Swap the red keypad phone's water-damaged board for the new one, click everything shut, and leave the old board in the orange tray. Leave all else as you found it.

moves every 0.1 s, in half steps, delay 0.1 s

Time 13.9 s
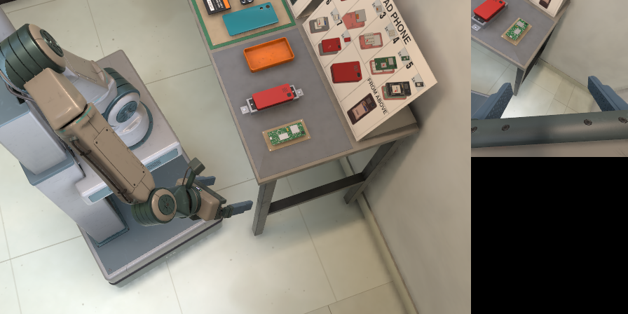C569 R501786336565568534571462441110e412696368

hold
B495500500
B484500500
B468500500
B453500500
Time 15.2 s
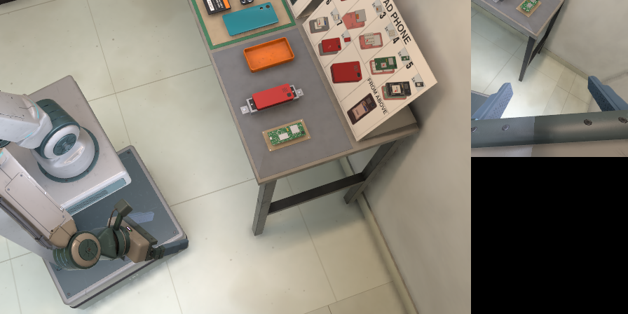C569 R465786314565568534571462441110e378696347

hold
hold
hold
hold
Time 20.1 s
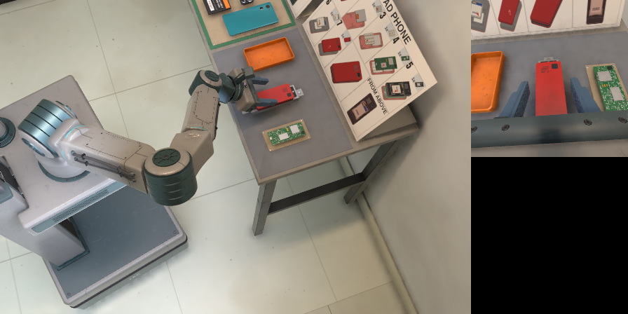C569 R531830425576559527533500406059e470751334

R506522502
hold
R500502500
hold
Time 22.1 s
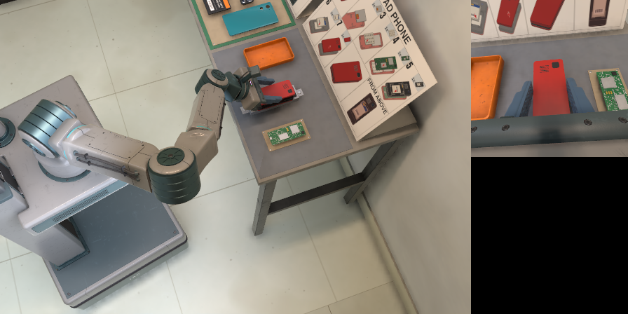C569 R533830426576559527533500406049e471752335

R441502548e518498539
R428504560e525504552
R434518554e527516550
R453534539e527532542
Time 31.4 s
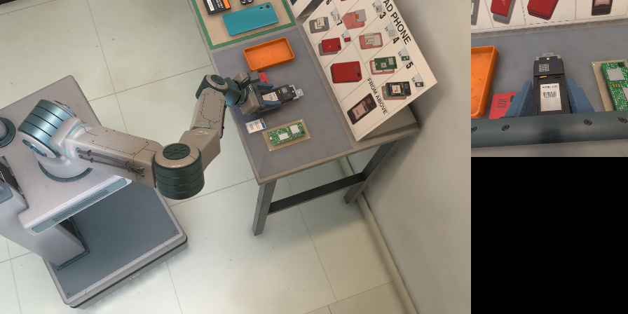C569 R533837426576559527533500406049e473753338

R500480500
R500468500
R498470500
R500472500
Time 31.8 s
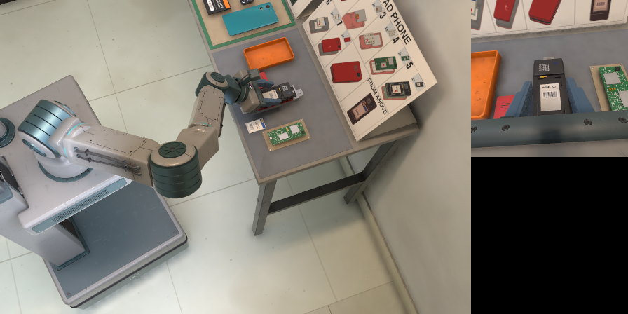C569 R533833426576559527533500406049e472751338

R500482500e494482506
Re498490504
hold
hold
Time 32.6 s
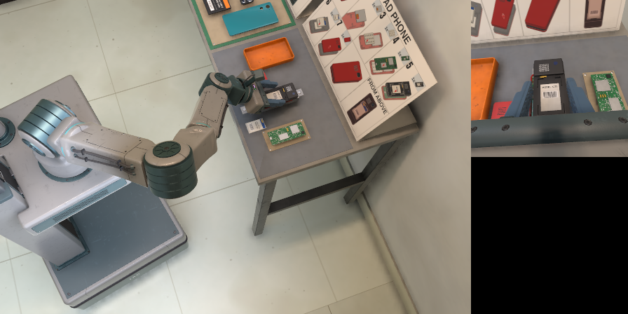C569 R537830422576559527533500406049e470747336

R573502426e482500469
R577500423e484500471
R577500421e488504475
R577500423e491504483
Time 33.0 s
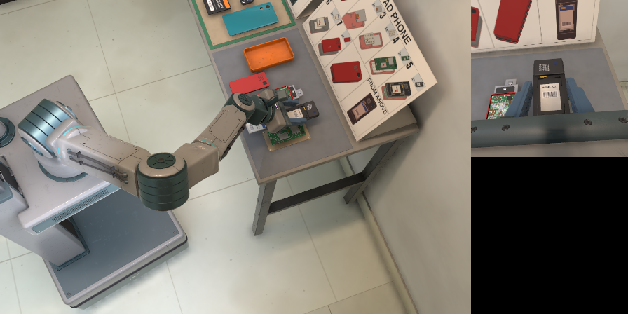C569 R552830407576559527533500406049e466747330

R573502426e495506490
R564506436e500508494
R545526455e508526493
R526546476e513542489
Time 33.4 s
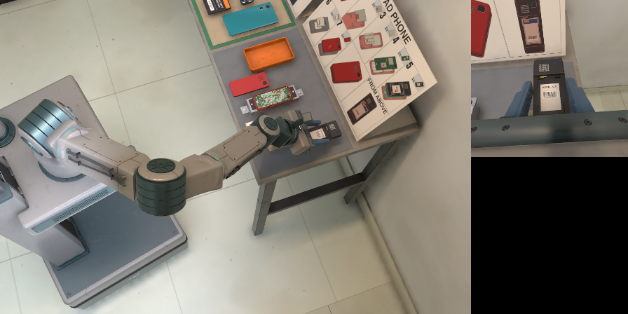C569 R566831392576559527534500406049e465748327

R511556491
R502552496
R498536498
R498520500
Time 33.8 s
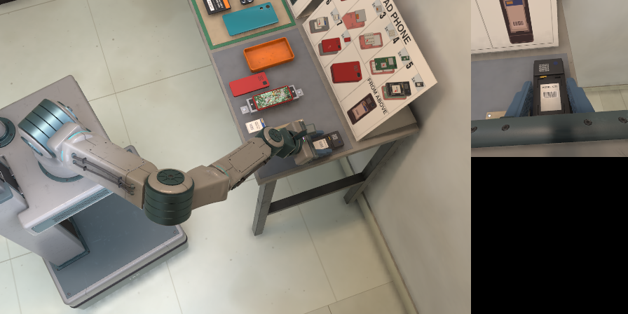C569 R568842390576559527534500406049e468758325

R500508502
R500504502502500500500
hold
hold
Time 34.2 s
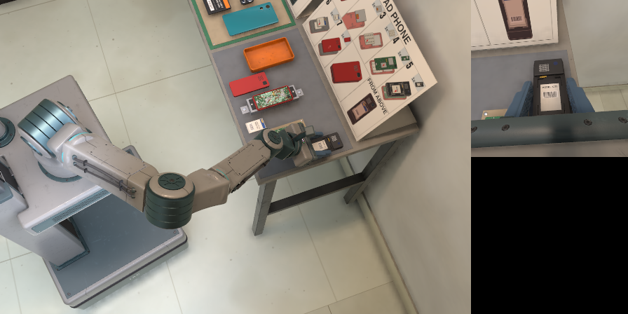C569 R568843390576559527533500406049e468761324

R500504502500500502511
hold
hold
hold
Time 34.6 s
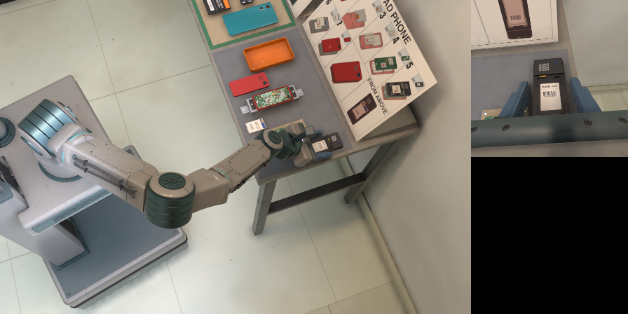C569 R568843390576559527533500406060e468761324

R500498502
R500482502
R500460502
R494440504
R485438511500500500497e483436517
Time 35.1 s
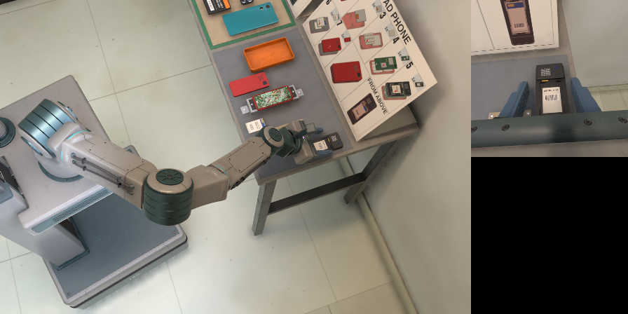C569 R568838390576559527533500406060e468757325

R462454528498500504500
R439478546497500510497
R420494561495500512500
R412500567495500512497e496456536
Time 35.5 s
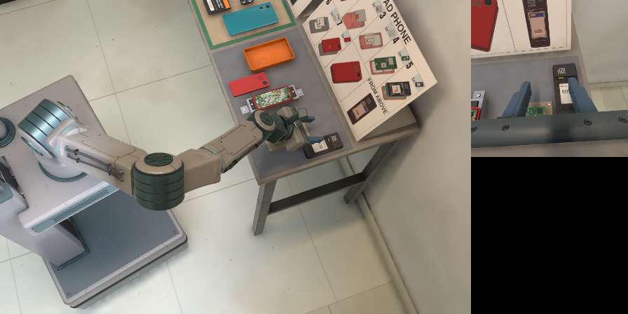C569 R561830396574562526534500406054e465745329

R405500572495500512500e497456542
R405502570495500514497e499458546
R407502570495500514500e499464548
R412502567495500512500e501468548
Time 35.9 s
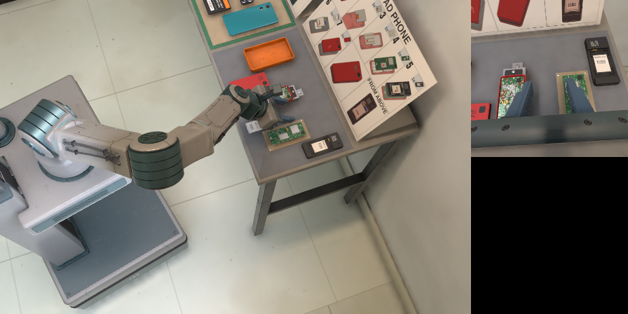C569 R540830412568569524533500406048e464736337

R426500555495500510500
R445500541497500508500
R471502522
hold
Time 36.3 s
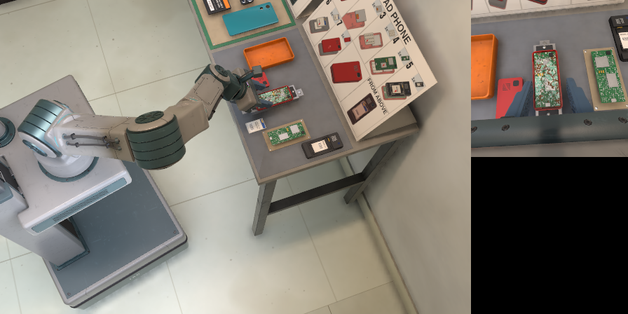C569 R527830422564574522533500406048e464731345

hold
hold
hold
R518508507
R533516514
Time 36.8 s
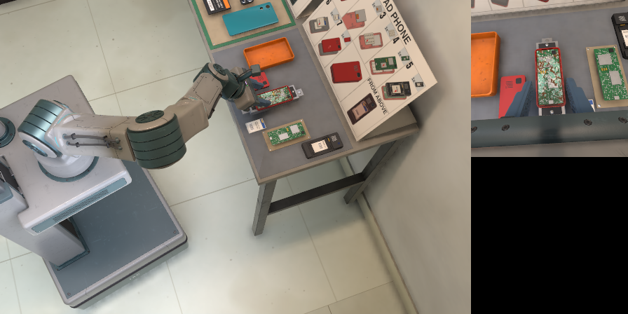C569 R525831423563574522533500406048e464731346

R541528517
R535530512
R522526507
R508516503
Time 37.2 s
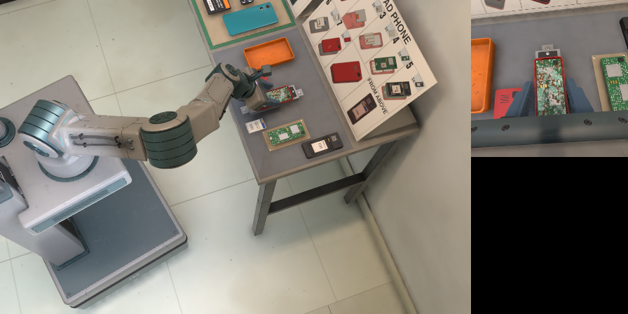C569 R533836426563574522533500406048e469737348

R500506500e502500506
Re500496506
hold
R500502500500500502489
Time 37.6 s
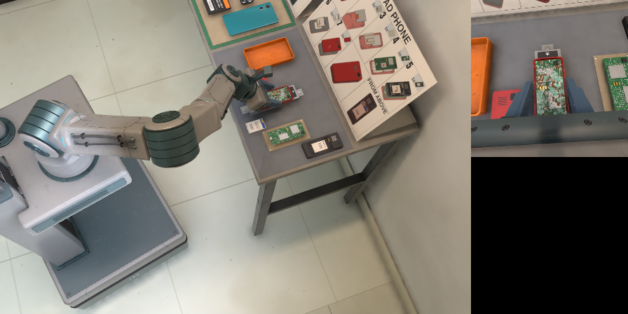C569 R533837426563574522533500406048e470738349

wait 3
R500502500500500500494
hold
hold
R500484502
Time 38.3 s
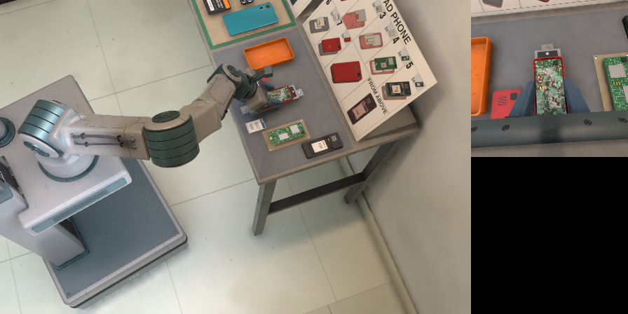C569 R533837426563574522533500406041e470738349

R499466508
R498460528
R497472550
R497486578e514498561
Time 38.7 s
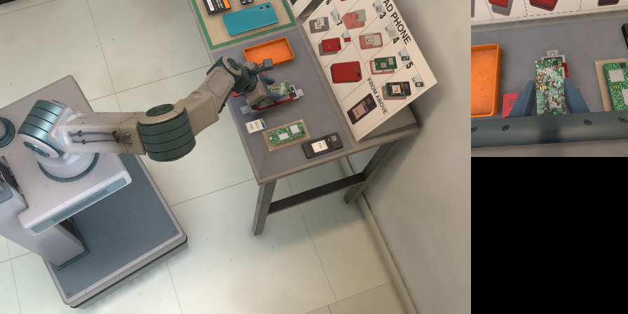C569 R533832429563574522533500406041e469734351

R496494600
R493498612498498500500
R493502610
R494502596e528542562
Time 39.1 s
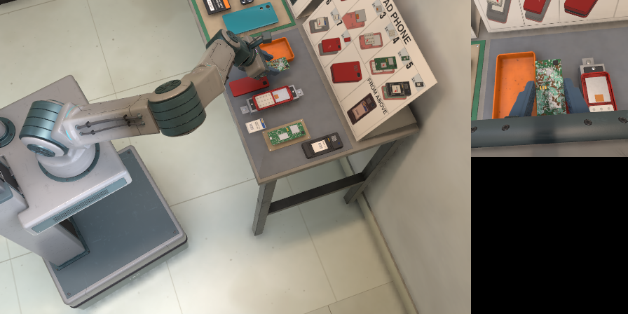C569 R532830447563575522534500406041e473736365

R495506578e527546544
R499520548e520540529
R498530524
R499524508
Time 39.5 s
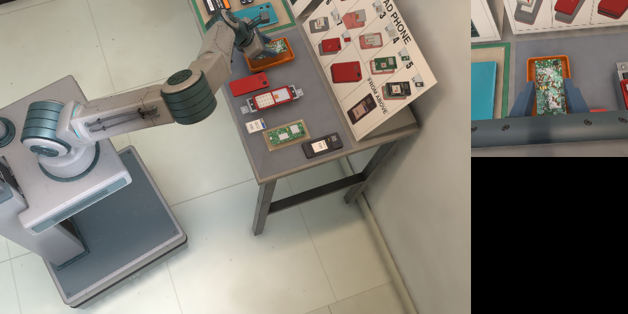C569 R531833464563575522534500406041e478744376

R500508502
hold
hold
R500512498
R500526498
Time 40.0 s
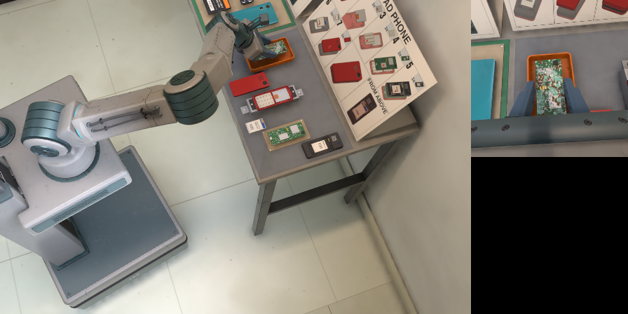C569 R531835464563575522534500406041e479747377

R502534498
R502532498
R500524498
R500514500
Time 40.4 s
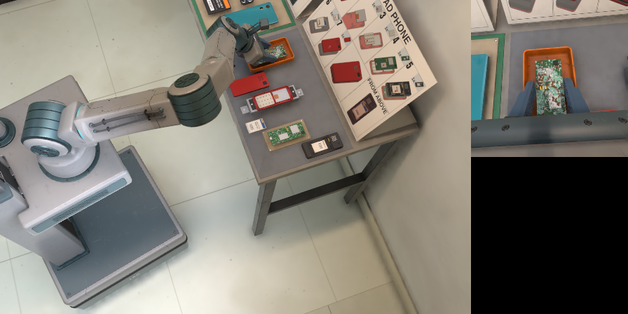C569 R532841464563575522534500406041e481751377

hold
R500506500500502500500
hold
hold
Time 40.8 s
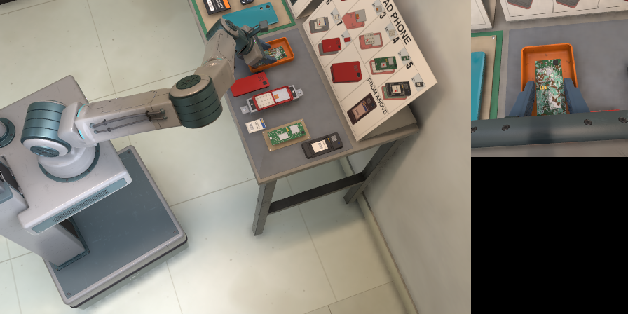C569 R532843464563574522534500406041e481752377

R500506500500500500510
R500506500500500500505
R500502500
R500488498498500502500
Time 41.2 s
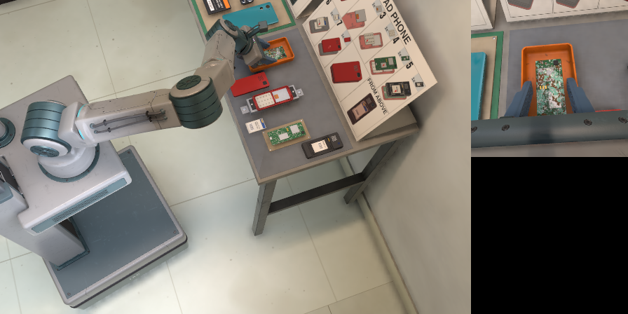C569 R532843464564574523533500406047e481752377

R500468498e488470499
R500440498e480452495
R500426496e477448488
R501438478500500498500e480456475
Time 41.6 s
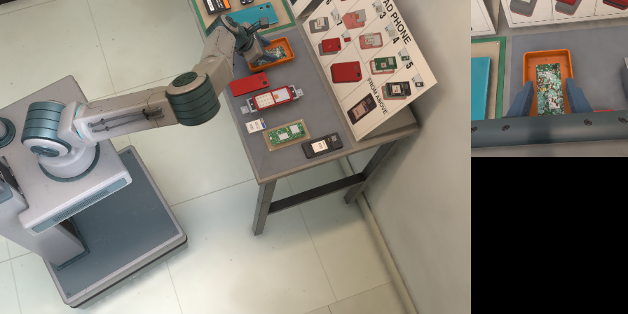C569 R532836464563574522533500406046e479747377

R503462456502500496500e483466459
R505486426502500494500e484476439
R504498404503500492503e483484421
R505504392503500490500e480490411
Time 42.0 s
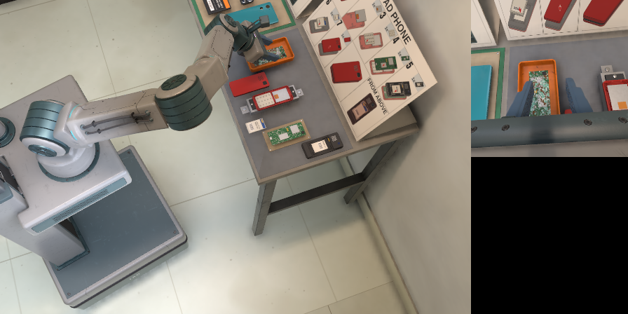C569 R532827455565573523533500406046e475740368

R505504388505500490503e476494406
R505506388505500490500e472500404
R507504388505500490500e470506402
R505506388503500490500e466512402
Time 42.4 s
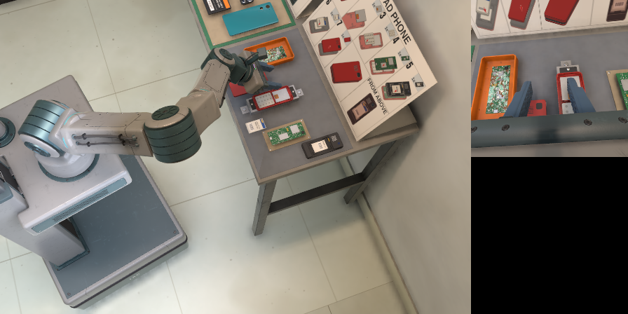C569 R533828433570567525533500406050e470738349

R505506390503500490503e460514403
R505506390505500490500e454518405
R507504396505500490500
R505502414503500492500
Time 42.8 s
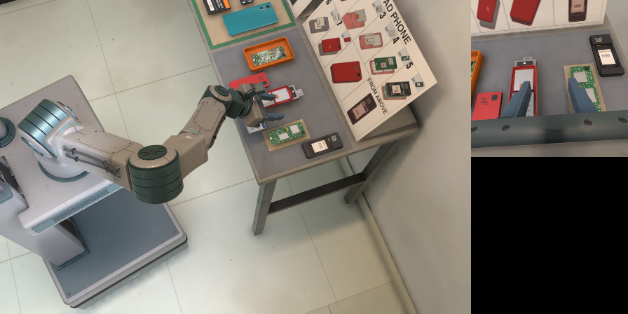C569 R534829410574562527534500406053e462741329

R502504438502500494500
R502502466
hold
hold
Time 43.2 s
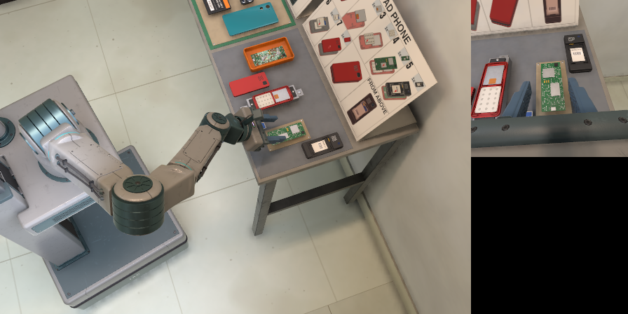C569 R535830395577558528534500406053e455745317

hold
R518512505
R533526512
R539542515
